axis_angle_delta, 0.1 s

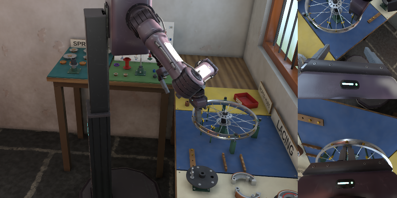R 350 -238 96, 12 -14 -98, -1 99 -14, 4. L 283 -48 176, 34 -56 -76, -86 -52 0, 110. Base. Camera -196 -1453 952, 21 84 -50, 98 -22 4

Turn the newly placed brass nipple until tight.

right position: 0.0 0.0 -0.1; rotation: 0.99 0.01 0.11 2.3; gripper: 0.3
left position: 0.0 0.0 0.0
base: 0.0 0.0 0.0
